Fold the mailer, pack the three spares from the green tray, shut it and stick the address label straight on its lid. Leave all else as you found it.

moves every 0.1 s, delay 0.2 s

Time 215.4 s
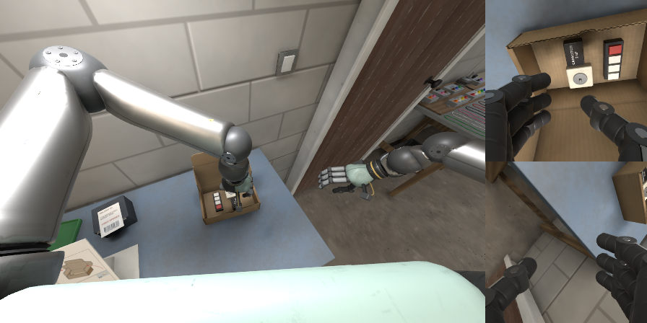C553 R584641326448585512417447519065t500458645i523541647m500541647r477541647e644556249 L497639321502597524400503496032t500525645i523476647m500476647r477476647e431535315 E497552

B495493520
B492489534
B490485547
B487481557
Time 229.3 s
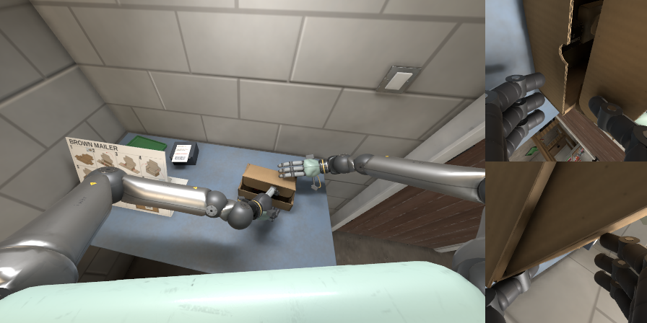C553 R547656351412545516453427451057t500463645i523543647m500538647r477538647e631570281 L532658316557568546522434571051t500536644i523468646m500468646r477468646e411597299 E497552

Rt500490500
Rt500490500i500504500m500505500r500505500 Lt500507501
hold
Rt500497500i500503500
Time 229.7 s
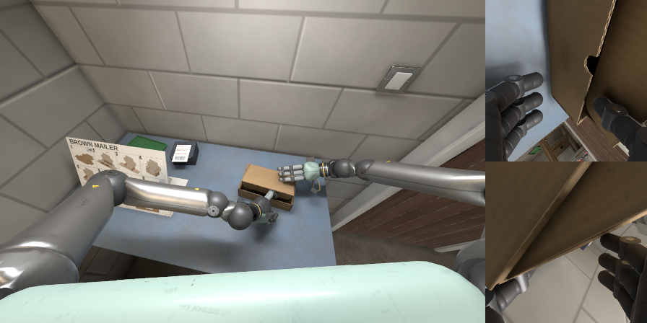C553 R547656350412544519453431444072t500454645i523545646m500545647r477545647e632570280 L532661315557570544523435573054t500539644i523467646m500467646r477467646e412598299 E497552

R499501498502500499500 L500499502
R499501496503501499500 Lt500505501
R499502495506500499500t500501500 L494495495
R499504495509499498500i500500501 L486489486
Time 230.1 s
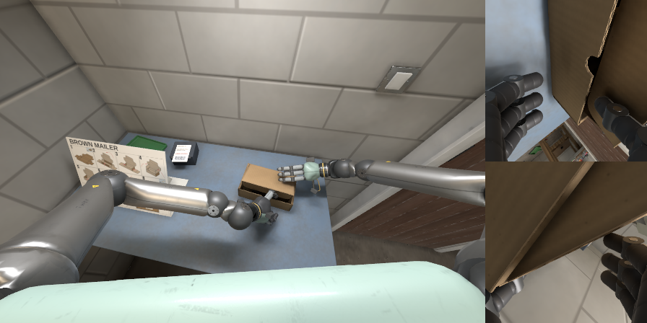C553 R547656350413544520453432443076t500452645i523547646m500546647r477546647e633570279 L532661315556570544523435573055t500540645i523467646m500467646r477467646e412598299 E497552

R499505494511498498500 L472486486
R499505494512498498500i500498501 L459488493t500503500
R500504496513498498500 L451491498499500500500t500497499
R501505497513498498500i500496500 L447492502t500494499
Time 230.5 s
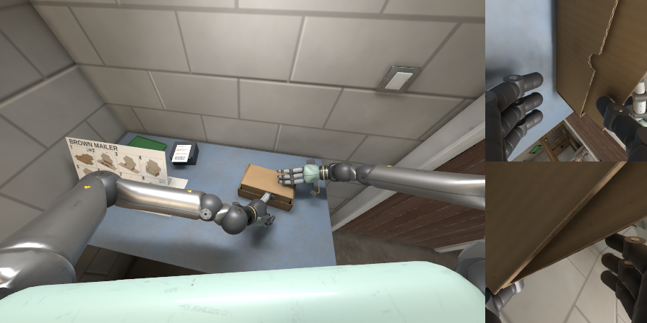C553 R547657349413543524453441435076t500452645i523549647m500546647r477546647e633571278 L523657311556570544523435573059t500544646i523467646m500467646r477467646e400595295 E497552

R501506498509499498500 L447492504t500493499
R501507498i500495500 L448493504t500494500
R501507499 L446493504t500495500
R501506499i500495499 L446492503500500499500e458470460
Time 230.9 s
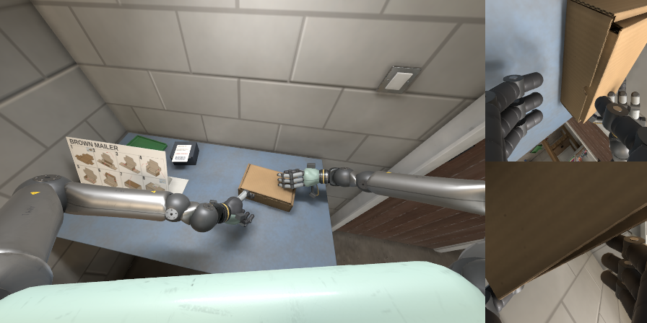C553 R547659349413541528453452426076t500452645i523549647m500546647r477546647e634573277 L501654312556570544523436573054t500539645i523467646m500467646r477467646e380585283 E497552

Ri500494499 L447492500500501499500
Ri500498500m500499500r500499500 L448491499500501499500
R501496500t500504500i500499500m500496500r500496500 L448490496500502498500t500496500i500504500m500504500r500504500
R502488501t500507500i500500501m500492500r500492500 L448489494501502497500t500493500i500507500m500507500r500507500
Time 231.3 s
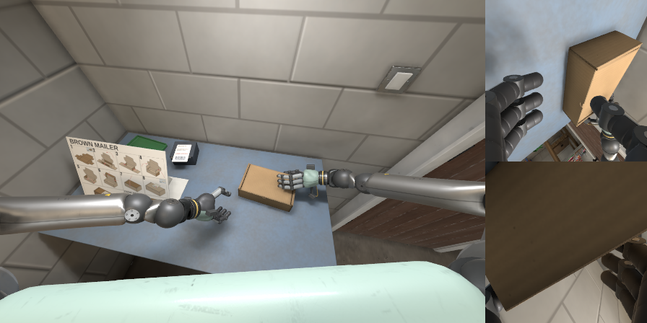C553 R547661349413541529453452426076t500452645i523549646m500546647r477546647e633574278 L478651314557570543523436573051t500535645i523467646m500467646r477467646e363573264 E497552

R504476503t500510500i500501500m500490500r500490500 L449488492501502496500t500490500i500510500m500510500r500510500
R508467504501500500500t500511500i500501500m500488500r500488500 L448487490501503496500t500498500i500501500m500501500r500501500
R507466501504499497500t500511500m500488500r500488500e509480489 L450487488501504496500t500489497i500505499m500505499r500505499
R505470498509498493500t500511500m500488500r500488500 L451486486501504495500t500499500i500501500m500501500r500501500
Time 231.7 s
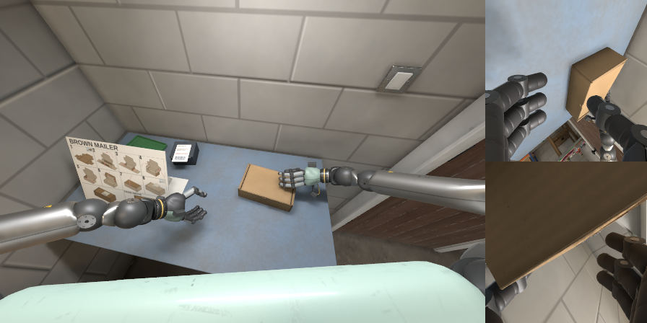C553 R549652350413541529453453426058t500460645i523550647m500536647r477536647e636569274 L453645310562566542523433571036t500528645i523475646m500475646r477475646e355561238 E497552

R502476495512497491500t500511500m500488500r500488500 L451485485501504495500t500496500i500504500m500504500r500504500
R500483492512497490500t500511500m500495500r500495500 L452486485501504495500t500499500i500501500m500501500r500501500e503486458
R499485492512497490500t500505500m500495500r500495500 L455487486501504495500t500485495i500508498m500507498r500508498e505489466
R499486492512498490500t500505500 L462488488501504496500t500500501i500501500m500501500r500501500e506494476
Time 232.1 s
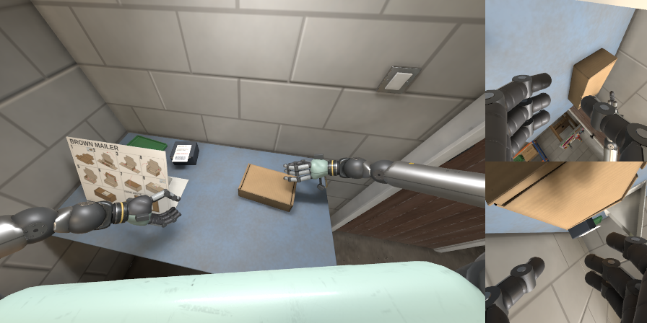C553 R551642349418547533451471418034t500472645i523550647m500524647r477524647e640562268 L431639305569561539522431569031t500525644i523477646m500477646r477477646e355553217 E497552

R499490494509498493500t500504499i500496500m500496499r500496499 L476492492500503497500t500496500i500502500m500502500r500502500e503496488
R500496497504499497500t500500501i500499500m500499500r500499500 L491497496t500488496i500507499m500507499r500507499
Rt500501500i500497500 Lt500503501i500499501m500500501r500499501
Ri500495500
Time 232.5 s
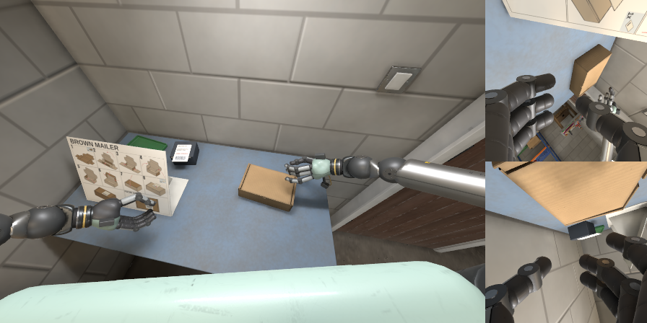C553 R551638347422551537451486414026t500476645i523548647m500521646r477521646e642560264 L421636302573558537522429567021t500518643i523481646m500480646r477480646e357551210 E497552

R500499499i500491500
Rt500501500i500489500 L500499499
Ri500488500 Lt500502501
Ri500488500 L501499499
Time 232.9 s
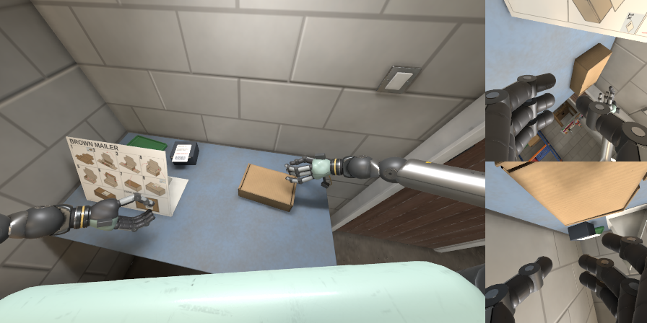C553 R551638347422550537451486414027t500476645i523541647m500521647r477521647e642560264 L421636301573558537522430567025t500522644i523479647m500480647r477479647e357551210 E497552

R501499499i500488500
Ri500488500
Rt500509497i500497499m500496499r500496499
Rt500501500i500501500m500500499r500499500
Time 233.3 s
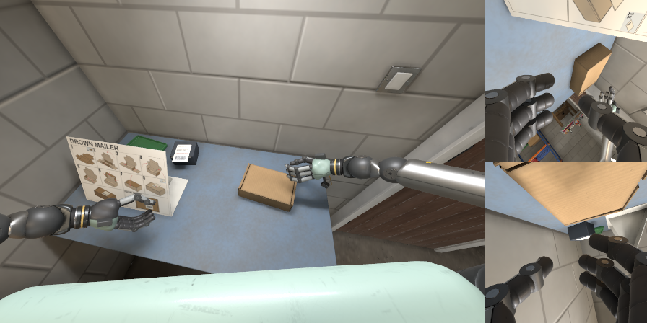C553 R551638347422550537451486414027t500477645i523529647m500521647r477521647e642560264 L421636301573558537522430567026t500523645i523479647m500479647r477479647e357551210 E497552

R495499500501500499500t500499500i500498500m500501500r500501500
R482499502506499495500r500502500
R468499505510498491500i500495500m500501501
R459500507513498489500
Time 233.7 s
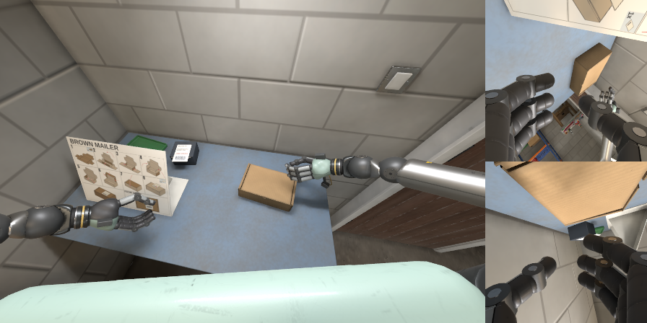C553 R547638347423551538451491413025t500478644i523525647m500521646r477521646e641560266 L421636301573558537522430567026t500523645i523479647m500479647r477479647e356551210 E497552

R456500507514497488500e485502534
R456500507514497488500i500499500
R455499508515497488500
R456501507515498488500
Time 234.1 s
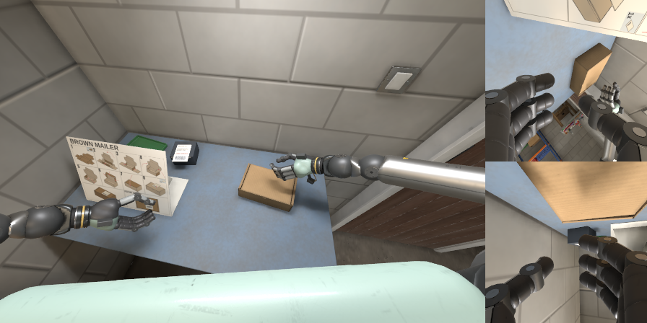C553 R532638350429555544455513412026t500477645i523522646m500521647r477521646e635562279 L421636301573558537522430567026t500523645i523479647m500479647r477479647e357551210 E497552

R455500507515498488500
R453501507514498488500e464509542
R451502507514497488500e458508543
R449503507515497488500e452511541
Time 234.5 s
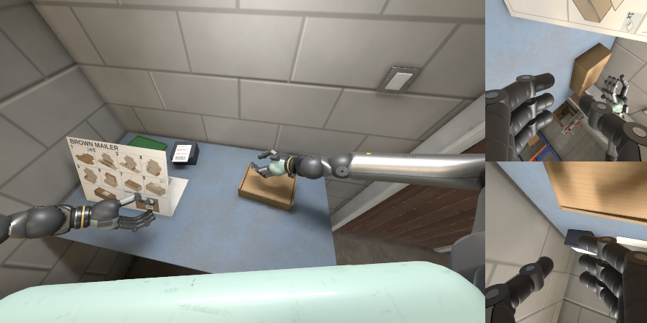C553 R512639354437556554463539416026t500477645i523521646m500521647r477521646e622566296 L421636301573558537522430567026t500523645i523479647m500479647r477479647e357551210 E497552

R447505506514498488500e447513538
R446506506513498489500e443514534
R447507505513498490500e442514528
R448508503512498491500e440513523
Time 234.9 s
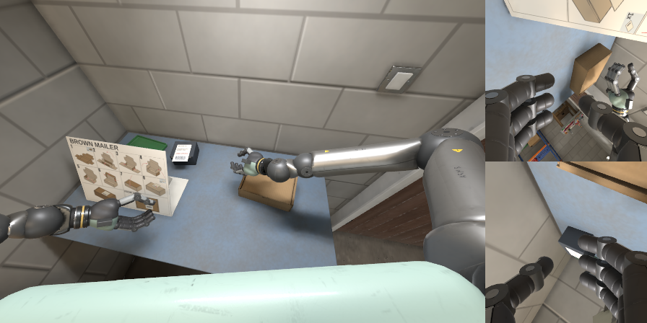C553 R490641357445555563475562425026t500477645i523521646m500521647r477521646e600571312 L421636301573558537522430567026t500523645i523479647m500479647r477479647e357551210 E497552

R449508503510498492500
R447510502510498492500
R448511501509499492500
R448511501509499493500
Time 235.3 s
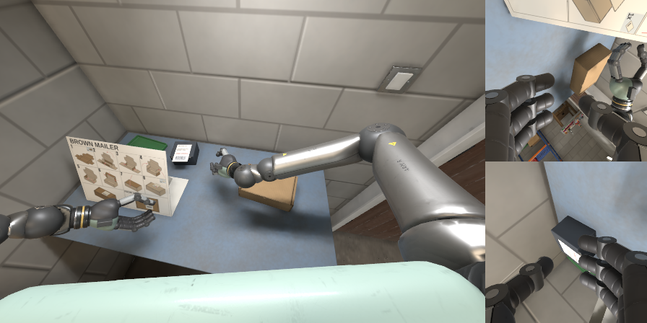C553 R464645360450550571488577438026t500477645i523521646m500521647r477521646e574577320 L421636301573558537522430567026t500523645i523479647m500479647r477479647e357551210 E497552

R450511501508498493500
R455509501507498494500
R468506501506499496500
R484503500
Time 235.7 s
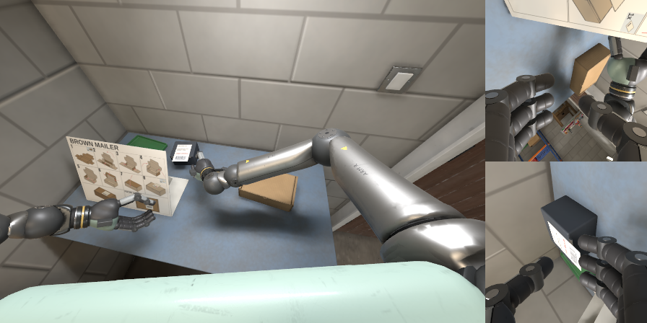C553 R444650360453546575497584446026t500477645i523521646m500521647r477521646e550582319 L421636301573558537522430567026t500523645i523479647m500479647r477479647e358551210 E497552

R497500499501500499500
R502499499
hold
hold
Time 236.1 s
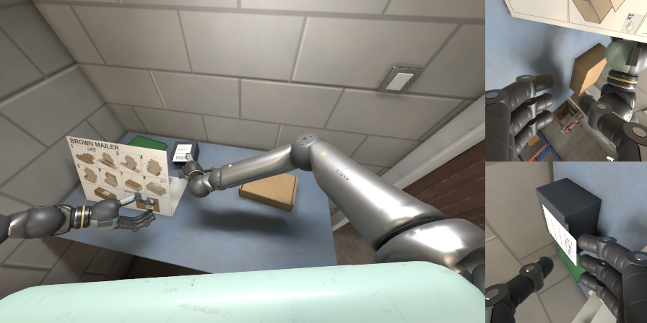C553 R437651361454545577500587450026t500477645i523521646m500521647r477521646e545583318 L421636301573558537522430567026t500523645i523479647m500479647r477479647e357551210 E497552

hold
R501499500
R502500500
hold
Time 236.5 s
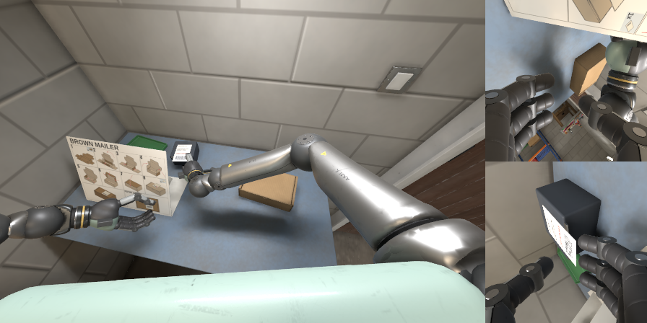C553 R437651361454545577500587450026t500477645i523521646m500521647r477521646e545583318 L421636301573558537522429567026t500523645i523479647m500479647r477479647e358551210 E497552

hold
hold
R495509503505500500500
R489518508511500500500
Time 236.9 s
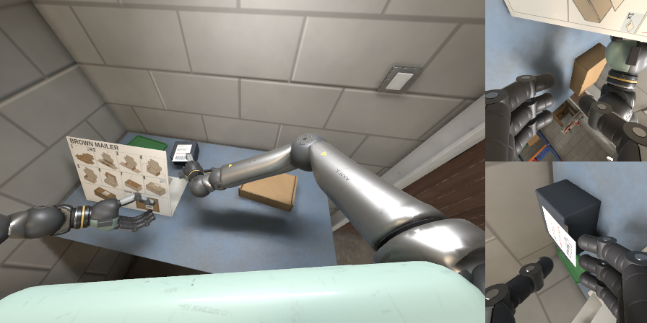C553 R437652361454544577500587451026t500477645i523521646m500521647r477521646e545583318 L421636301573558537522429567026t500523645i523479647m500479647r477479647e357551210 E497552

R485519510512500500500
R484515511510500500500
R484509511506500500500e479518483
R485503511e486520485
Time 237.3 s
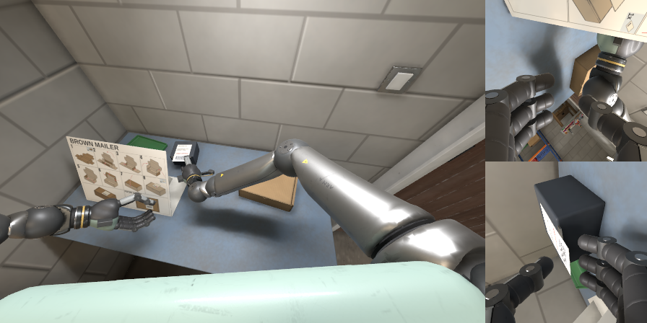C553 R432659366454532583500593464026t500477645i523521646m500521647r477521646e531586313 L421636301573558537522430567026t500523645i523479647m500479647r477479647e358551210 E497552

R486501511e488517486
R486499510e487514487
R491499505e491509491
hold
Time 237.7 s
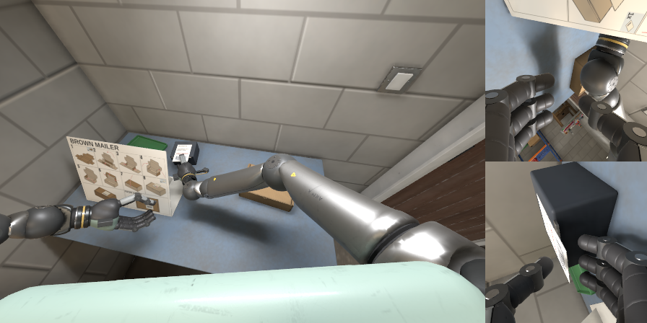C553 R424660371455531584500594466026t500477645i523521646m500521647r477521646e525593307 L421636301573558537522430567026t500523645i523479647m500479647r477479647e357551210 E497552

R501499499
Rt500501500i500499500m500498499r500499500
Rt500504500i500496500m500494499r500496500
Rm500495500
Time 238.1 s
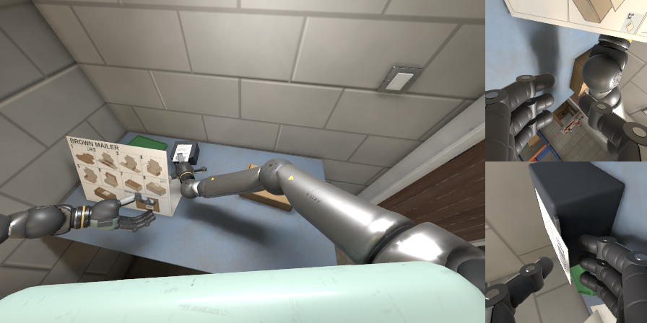C553 R424660371454531583500594465025t500477645i523521646m500521647r477521646e525594306 L421636301573558537522430567026t500523645i523479647m500479647r477479647e358551210 E497552

Rt500504500i500496500m500496500r500496500
Rt500504500i500495500m500496500r500496500
Rt500504500m500495500r500496500
Rt500504500i500495500r500496500
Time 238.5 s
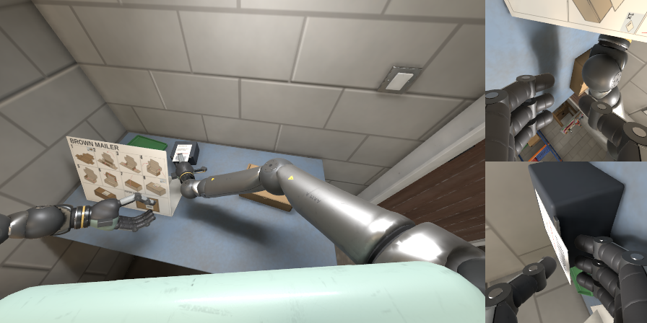C553 R424660371454531583500594465017t500481644i523517646m500516646r477517646e525594306 L421636301573558537522429567026t500523645i523479647m500479647r477479647e358551210 E497552

Rt500504500i500495500m500496500r500496500
Rt500504500i500495500m500495500r500496500
Rt500504500i500495500m500495500r500496500
Rt500504500i500495500m500495500r500496500
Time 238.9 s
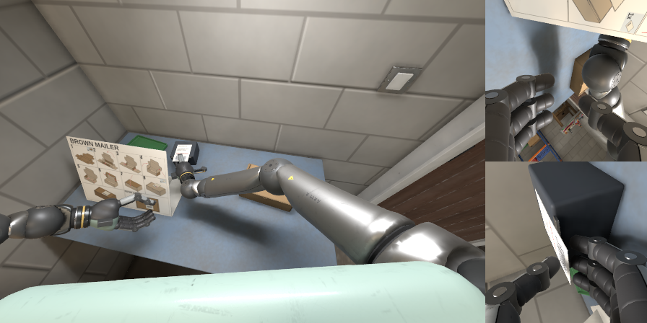C553 R424660371454531583500594465007t500486644i523511647m500511646r477512646e525594306 L421636301573558537522429567026t500523645i523479647m500479647r477479647e358551210 E497552

Rt500504500i500495500m500495500r500496500
Rt500504500i500495500r500496500
Rt500504500r500495500
Rt500501500i500499500m500499500r500500499
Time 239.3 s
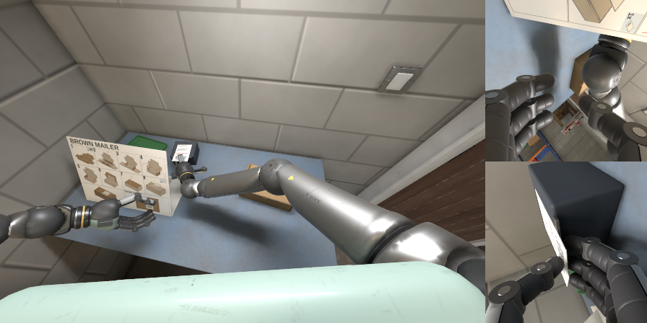C553 R424660371454531583500594465000t500489645i523505647m500506647r477508646e525594306 L421636301573558537522429567026t500523645i523479647m500479647r477479647e358551210 E497552

Rt500503498i500499499m500497498r500500499
hold
Rt500504498i500498499m500495498r500498500
hold
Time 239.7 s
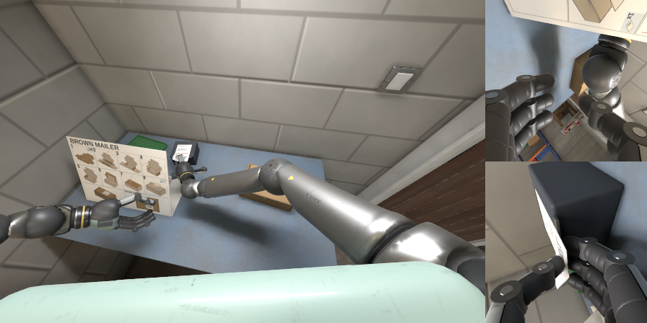C553 R424660371454531583500594465000t500490644i523505646m500506647r477507646e525594306 L421636301573558537522429567026t500523645i523479647m500479647r477479647e358551210 E497552

hold
Rm500496499
R501497498501500500500
R503492493506500500500e499502498
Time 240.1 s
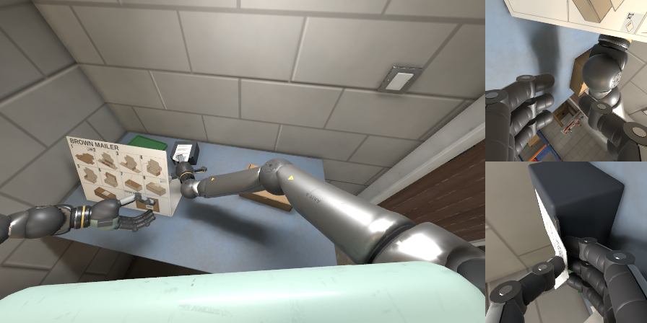C553 R424660371454531584500594466000t500490644i523504646m500505647r477506646e525594306 L421636301573558537522429567026t500523645i523479647m500479647r477479647e358551210 E497552

R508487488511500500500e503502499
R519481487509500501500m500495497e517498508
R530474493e530490518
R536473498500500500500
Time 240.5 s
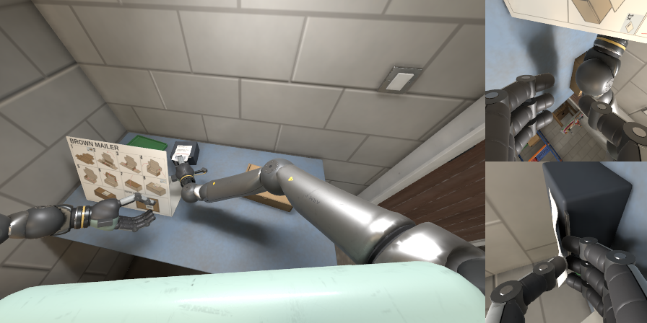C553 R429654368454522586500597476000t500491644i523504646m500506647r477505646e529593308 L422636301573558537522429567026t500523645i523479647m500479647r477479647e358551210 E497552

R537474499498500500500t500502500
R540476498497499500500
R543477496495499500500
R547481495492499500500
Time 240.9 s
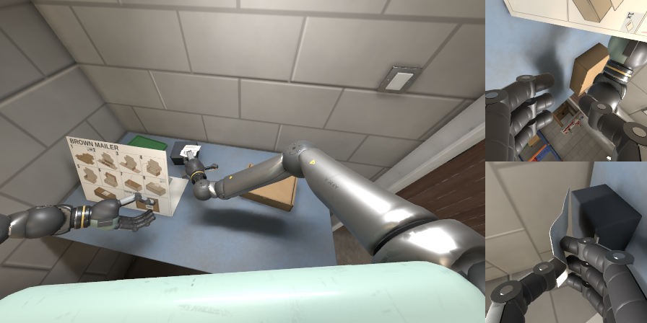C553 R445644367454525585501596472000t500491644i523503646m500506647r477505646e545584317 L421636301573558537522429567026t500523645i523479647m500479647r477479647e358551210 E497552

R549484494489498500500
R552485493488498500500
R551486492488498500500
R545487492489498500500
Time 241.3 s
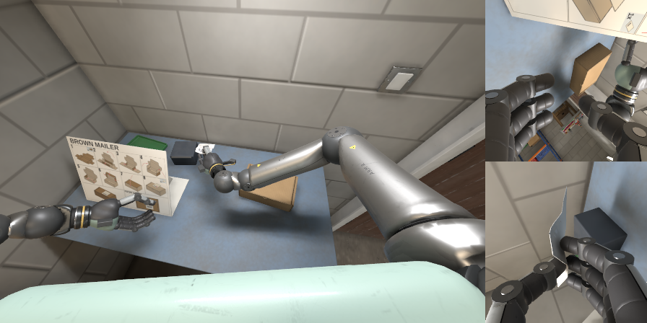C553 R466637364452539579502590457000t500491644i523503646m500506647r477505646e572578320 L421636301573558537522429567026t500523645i523479647m500479647r477479647e357551210 E497552

R538490494491498500500
R523494496494499500500
Rm500494498
Rt500501500m500495498
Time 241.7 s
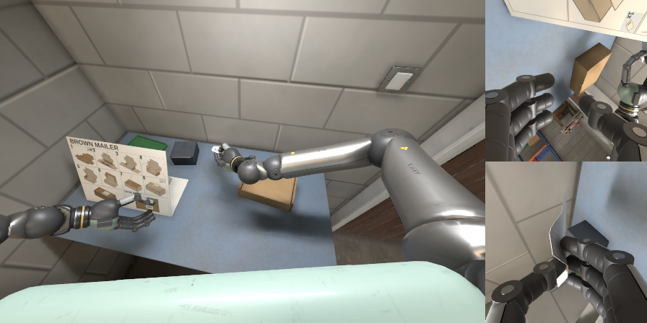C553 R478634362451547573503585447000t500491644i523503646m500506647r477505646e592576315 L421636301573558537522429567026t500523645i523479647m500479647r477479647e357551210 E497552

hold
B500500499
B496500491
B489500476
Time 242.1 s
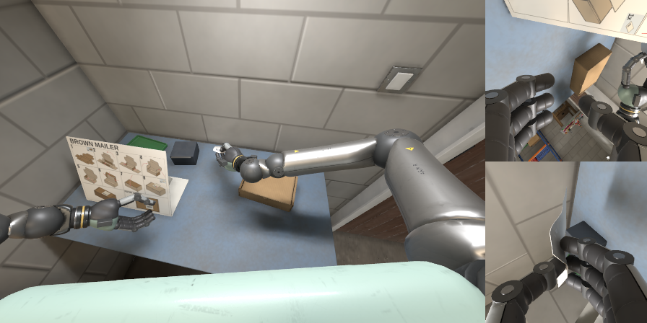C553 R479634362451548573503585447000t500491645i523503646m500506647r477505646e593576315 L421636301573558537522430567026t500523645i523479647m500479647r477479647e357551209 E497552

B482501459
B476501447
B472501437
B470502432
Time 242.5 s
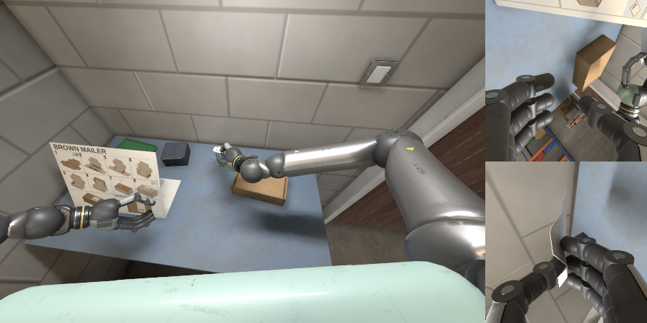C553 R479634362451548573503585447000t500491645i523503646m500506647r477505646e593576314 L421636301573558537522429567026t500523645i523479647m500479647r477479647e357550209 E497552

B470502432
B472502438
R500500500 B477501447
B483501460
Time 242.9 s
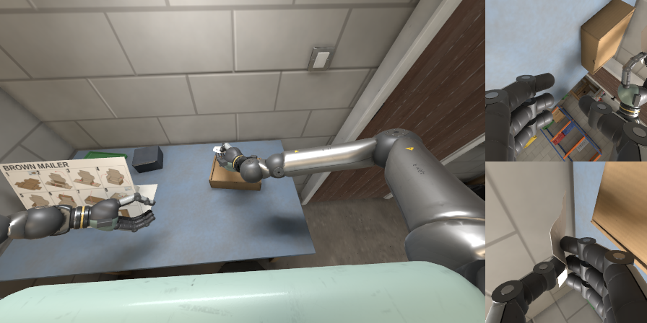C553 R478634362451547573503585447000t500491645i523503646m500506647r477505646e592576315 L421636301573558537522429567026t500523645i523479647m500479647r477479647e357551210 E497552

B490500476
hold
hold
hold
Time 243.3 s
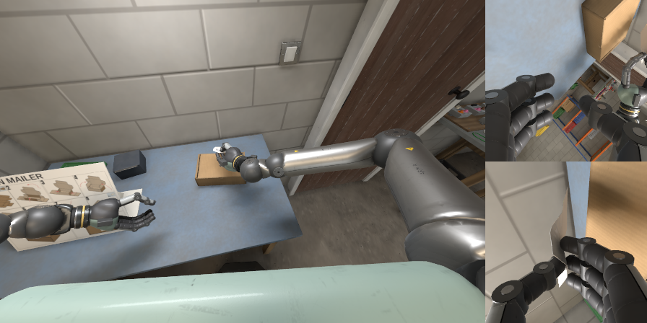C553 R478634363451547573503585447000t500491645i523503646m500506647r477505646e593576315 L421636302573558537522430567026t500523645i523479647m500479647r477479647e357551211 E497552

hold
hold
R503498497 L506499513499500505500
R503499498 L511501531497500510500
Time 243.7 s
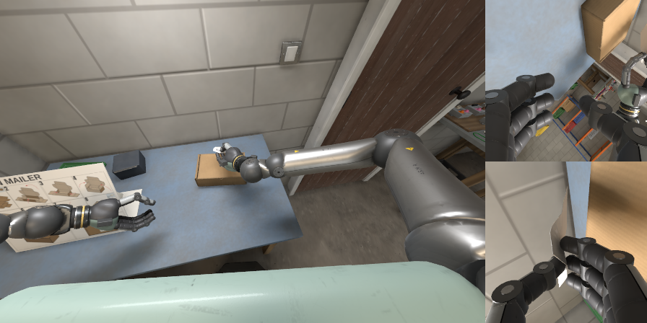C553 R479634362451548573503585447000t500491645i523503646m500506647r477505646e593576315 L421636302572559537523430568026t500523645i523479647m500479647r477479647e357551210 E497552

R504500499 L515502544495501513500
R504500499 L517503550494501515500
R504499498 L518503552495500517500
R504499497 L518502550495500517500
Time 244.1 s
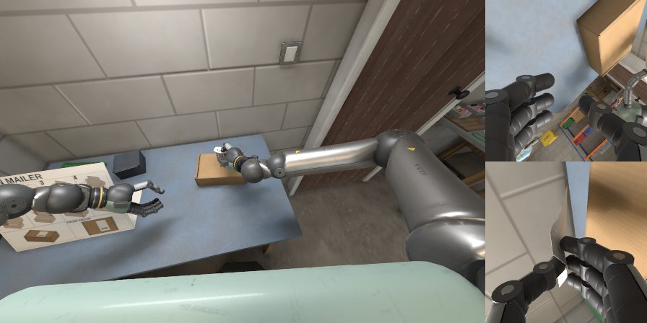C553 R480634362451548573503585447000t500491645i523503646m500506647r477505646e594576314 L427638321560574531536440572026t500523645i523479647m500479647r477479647e355556229 E497552

R505499497 L518501550495500517500e516507579
R504499497 L518502551494500517500e525500582
L518502552495500517500
L517502551495500517500
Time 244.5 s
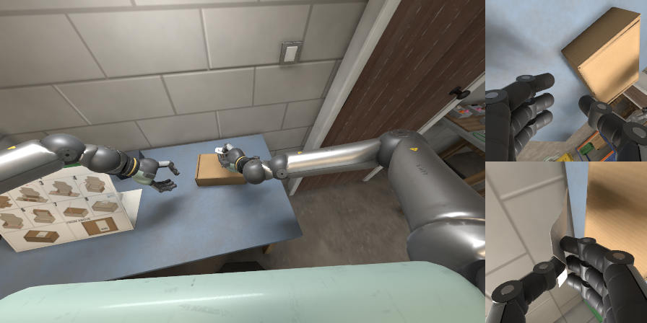C553 R481634361451548573503585447000t500491645i523503646m500506647r477505646e595575313 L434639343540588524549457576026t500523645i523479647m500479647r477479647e361559262 E497552

R501498499 L518502552495500517500
L518502550494500516500
L516503543495500514500
L514501535497500512500
